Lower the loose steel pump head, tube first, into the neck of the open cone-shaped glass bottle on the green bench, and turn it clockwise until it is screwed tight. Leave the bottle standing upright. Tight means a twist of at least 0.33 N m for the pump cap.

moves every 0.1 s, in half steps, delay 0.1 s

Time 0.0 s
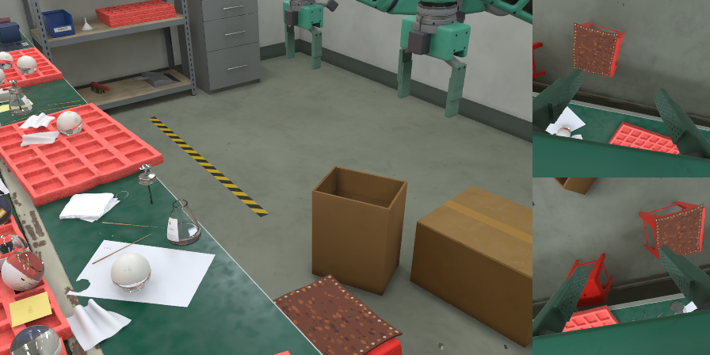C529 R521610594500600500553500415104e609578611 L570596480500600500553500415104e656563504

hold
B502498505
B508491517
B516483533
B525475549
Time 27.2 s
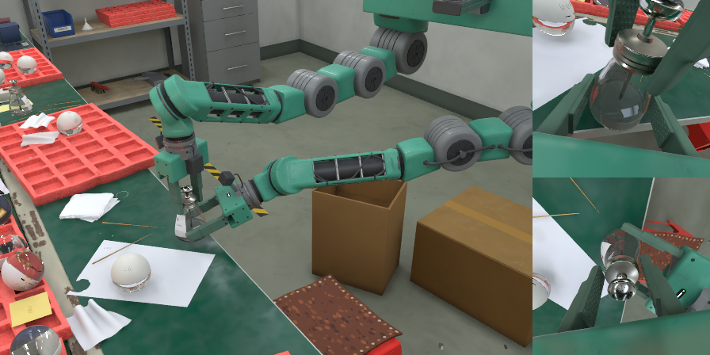C529 R453659498500600500541500591050e524617557 L448670497409534475473500596071e599636521

R500500500500384500500
R500498500500396500500
R500500500500414500500
R502500500500442500475
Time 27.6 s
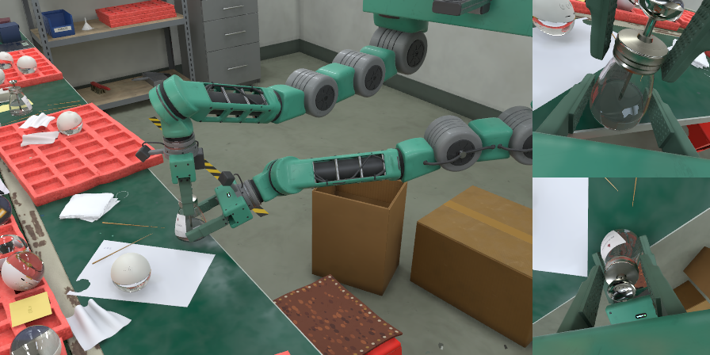C529 R453659498500600500470500596050e524617557 L448670497410534475473500596071e599636521

hold
R500500500
R500500500500500500500
hold
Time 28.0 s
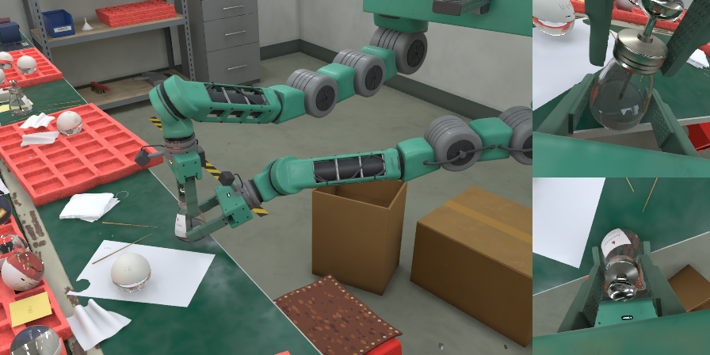C529 R453659498500600500459500591046e524617557 L448670497409534475473500596071e599636521

hold
hold
hold
R500500500500516500500
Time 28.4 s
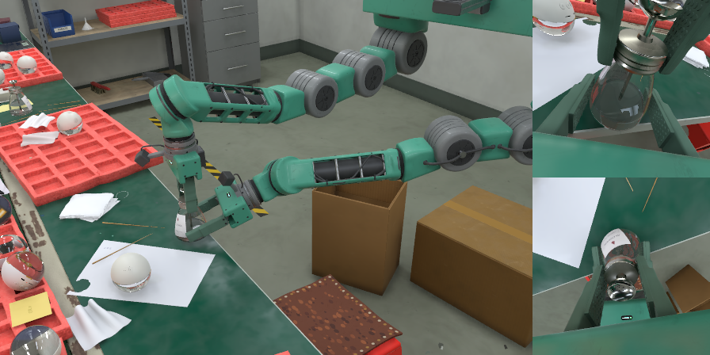C529 R453659498500600500459500591040e524617557 L448670497409534475473500596071e599636521

R500502500500546500500
R500502500500576500500
R500502500500596500500
R500502500500608500500
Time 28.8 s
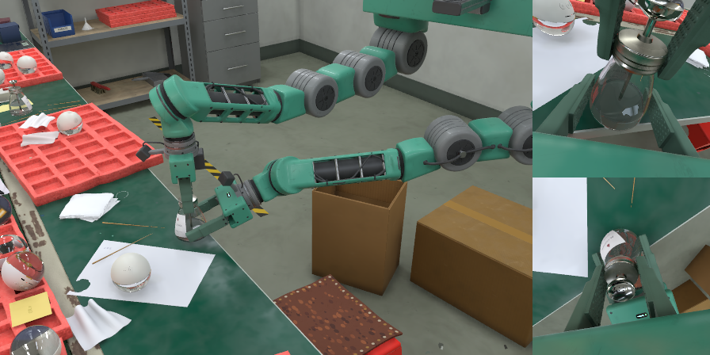C529 R453659498500600500503500600040e524617557 L448670497409534475473500596071e599636521

R500502500500614500500
R500502500500614500500
R500502500500614500500
R500502500500614500500
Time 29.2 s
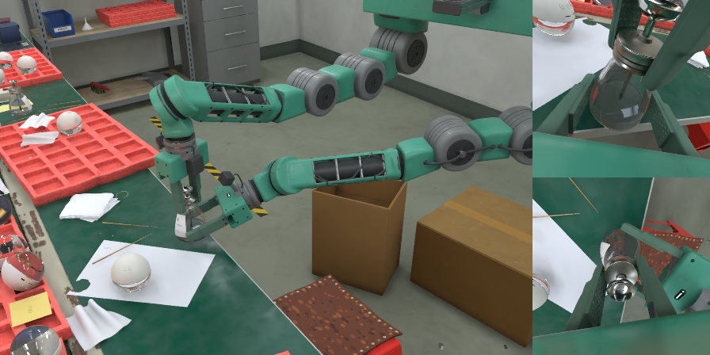C529 R453660498500600500573500568040e524616557 L448670497409534475473500596071e599636521

R500502500500614500500
R500502500500612500500
R500502500500612500500
R500502500500612500500
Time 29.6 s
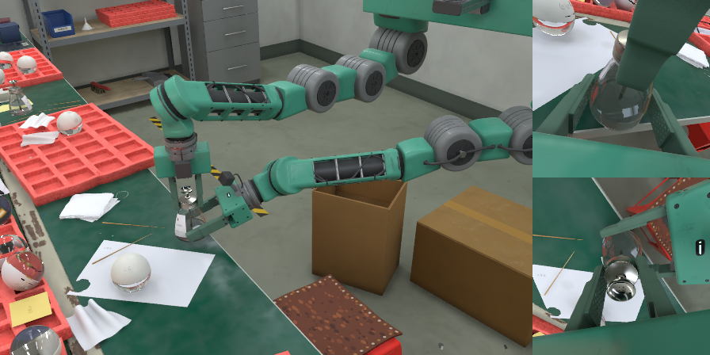C529 R453660498500600500600500497040e525614558 L448670497409534475473500596071e599636521

R500502500500614500500
R500502500500614500500
R500502500500612500500
R500502500500614500500
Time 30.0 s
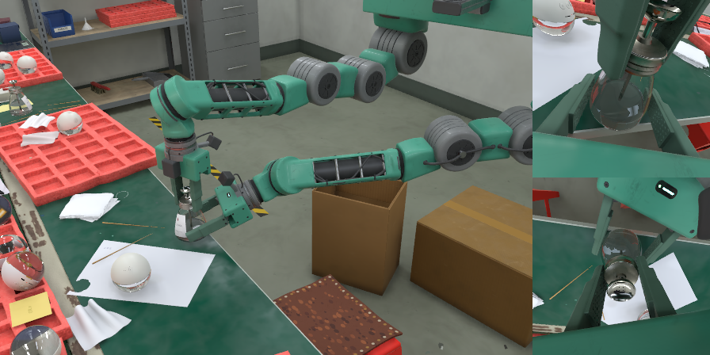C529 R453660498500600500575500434040e525610558 L448670497409534475473500596071e599636521

R500502500500614500500
R500502500500612500500
R500502500500612500500
R500502500500614500500
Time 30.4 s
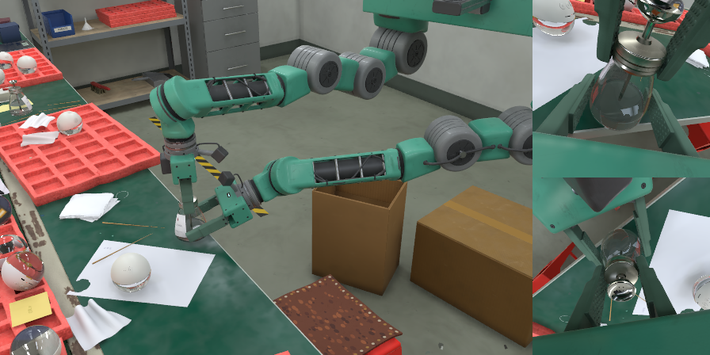C529 R453660498500600500497500400040e526602559 L448670497409534475473500596071e599636521

R500502500500612500500
R500502500500604500500
R500502500500586500500
R500502500500558500500
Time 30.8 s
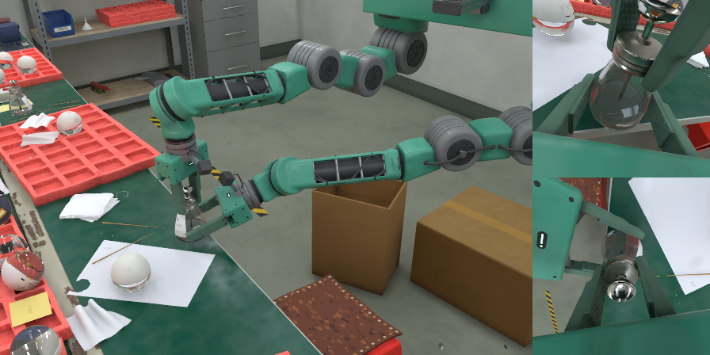C529 R453660498500600500438500421039e526601559 L448670497409534476474500597071e599636521

hold
hold
R500502502500504500500 L502502504500498500500
hold
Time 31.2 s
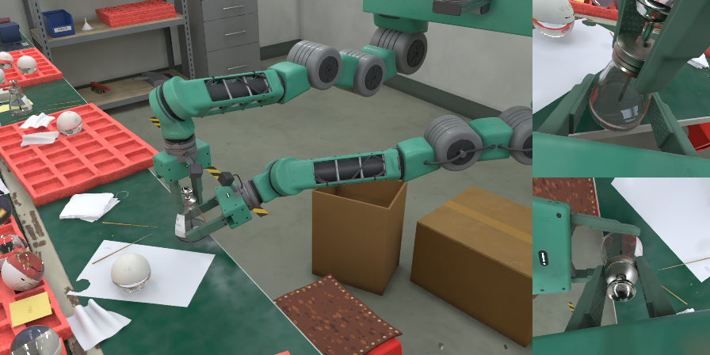C529 R453660498500600500426500433039e526601559 L448670496409534476474500597069e599636521

hold
R500502502500520500500e496516498
R500502502500536500500
R500502502500530500500
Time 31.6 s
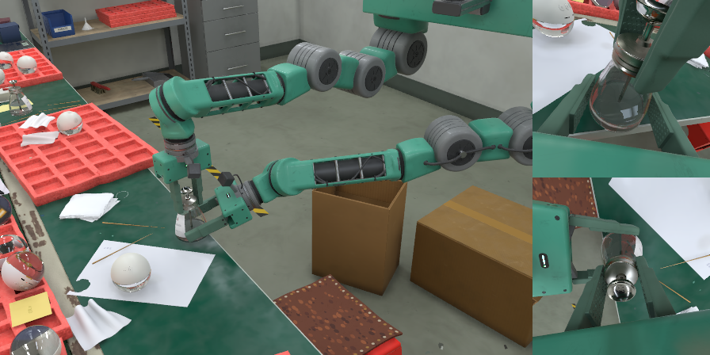C529 R453660498500600500419500441039e526602558 L448670496409534476475500597069e599636521

R500502502500516500500
hold
hold
R500502500500504500517
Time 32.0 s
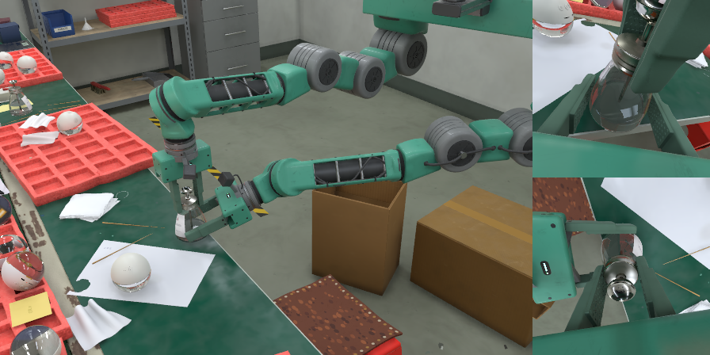C529 R453660498500600500416500446039e526602559 L448670496409534477475500597069e599636520

hold
hold
hold
hold
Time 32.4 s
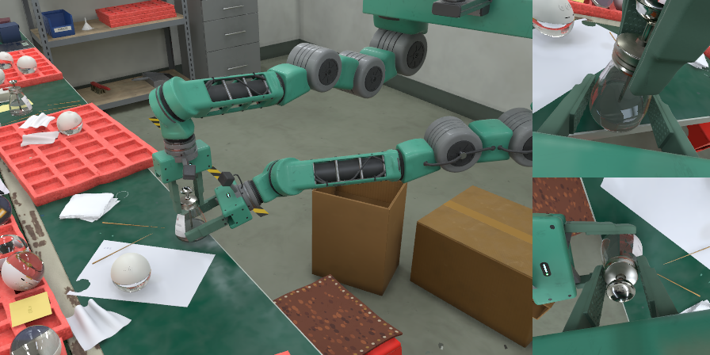C529 R453660498500600500416500446049e525602558 L448670496409534475473500596069e599637521

L502502502
R500496500500502500508
R502478504
R506458506500500500500
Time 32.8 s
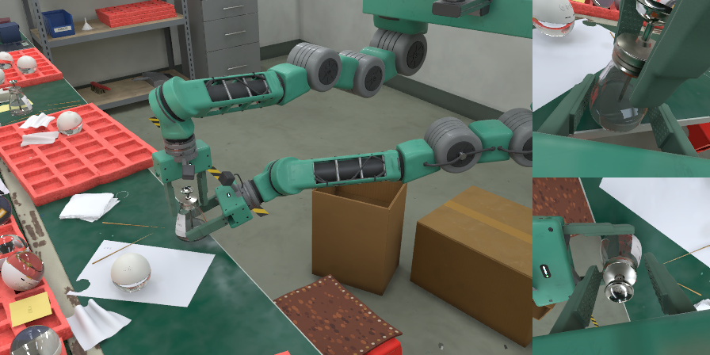C529 R453659498501600500415501448064e526601559 L448670497409534475474500596069e599637521

R509436507
R511430509
R513432511 L498498498
R515440513 L493494492
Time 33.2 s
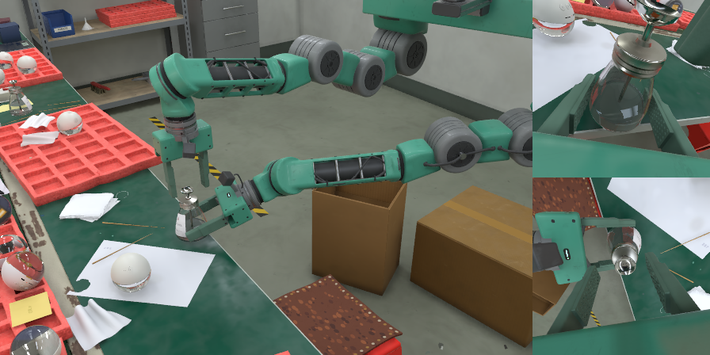C529 R455646499500600500415500447064e527597560 L448670497409534475474500596069e599637521

R519454515 L485494487
R517466515 L479496481
R511484511 L481500485
R504494506 L489504491500500500515
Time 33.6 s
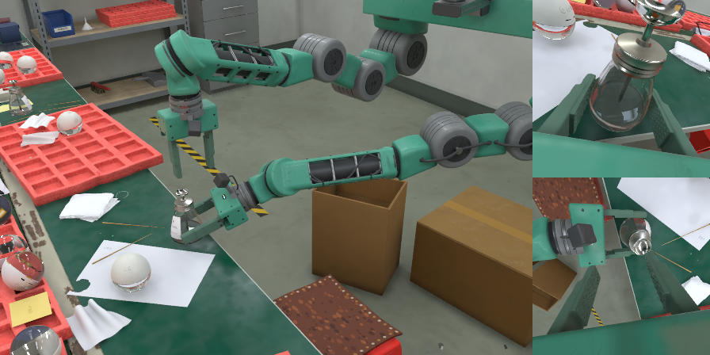C529 R458638502500600500415500447064e529598561 L445670494409534475474500596069e595632519

hold
R500500500
hold
hold
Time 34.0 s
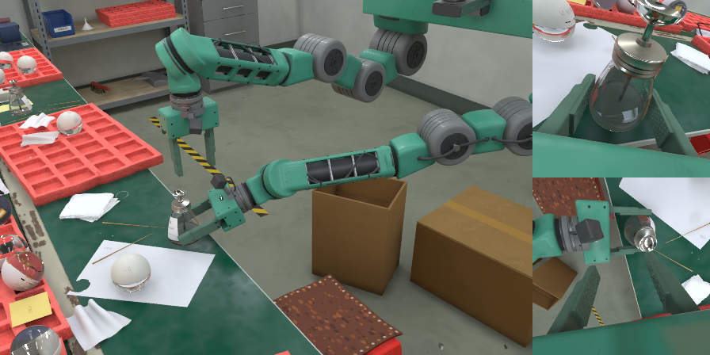C529 R459638502500600500415500447064e529597561 L445671493409534475474500596075e595631519

hold
L500500500
hold
L502500500500500500512
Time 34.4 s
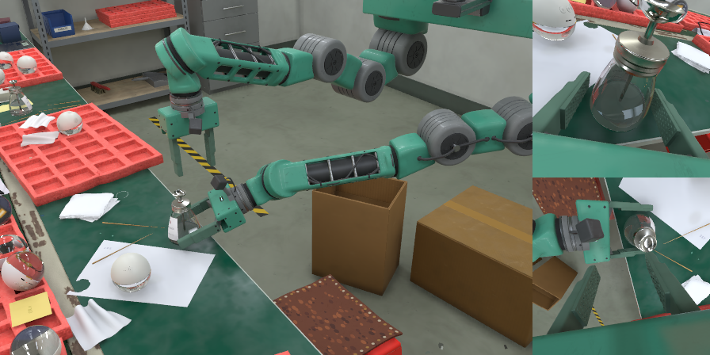C529 R459638502500600500415500447064e529597561 L445671493409534475474500596084e595631519

Re491550493 L510496503
L524492506e532540506
L541482511
L555478516
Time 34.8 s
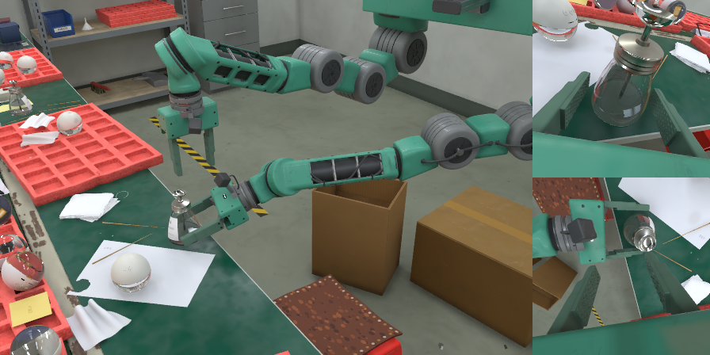C529 R458638502500600500415500447064e527603560 L449669494410535475474500596090e600638520

L565466520
L572460521
L569460519
L559466516
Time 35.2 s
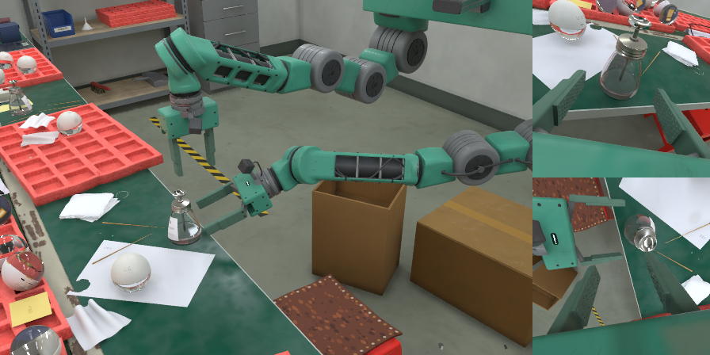C529 R459638502501600500415501447064e527603560 L463662498409535475474500596096e614648522

L535480510
hold
L498496500
hold
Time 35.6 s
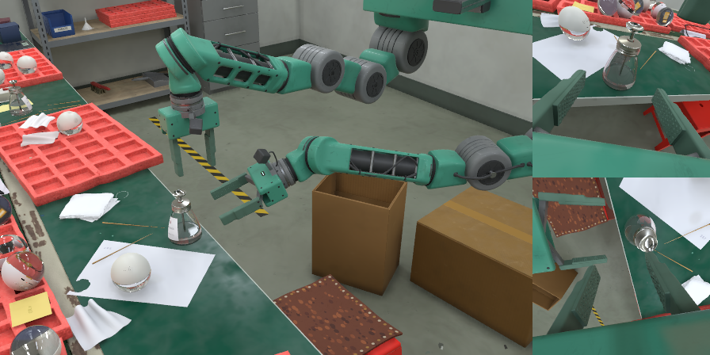C529 R459638502500600500415500447064e527603560 L467659500409534475474500596096e618650523

L500500500
hold
hold
R500500500 L500502500
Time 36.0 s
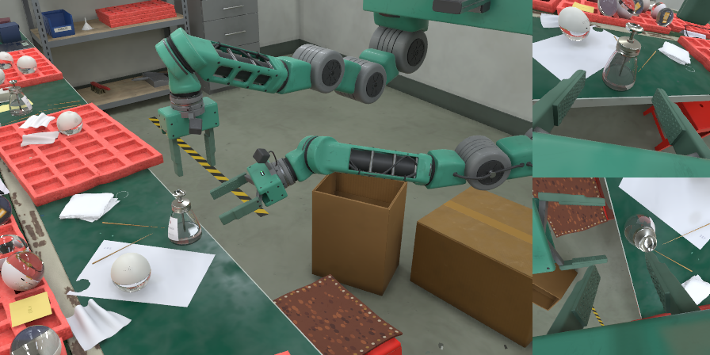C529 R459638502500600500415500447064e527603560 L467659500409534475474500596096e618650523

hold
hold
hold
hold
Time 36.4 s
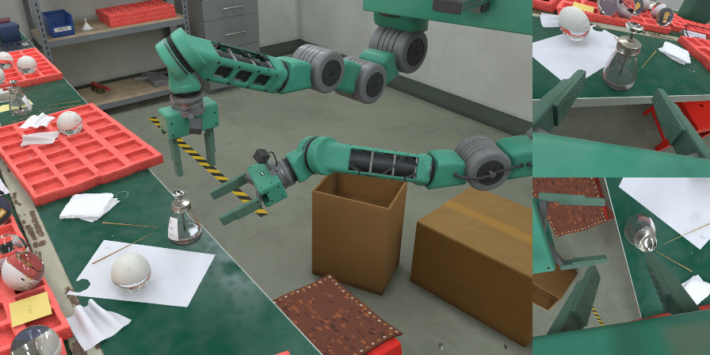C529 R459638502500600500415500447064e527603560 L467660500409534475474500596096e618651523

hold
hold
hold
hold
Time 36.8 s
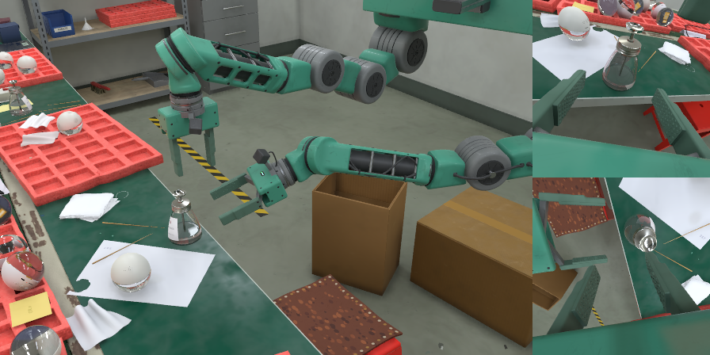C529 R459638502500600500415500447064e527603560 L467660500409534475474500596096e618651523

hold
hold
hold
hold
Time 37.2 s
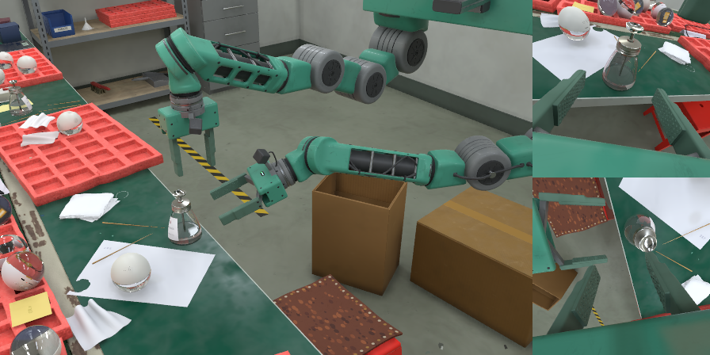C529 R459638502500600500415500447064e527603560 L467660500409534475474500596096e618651523

done
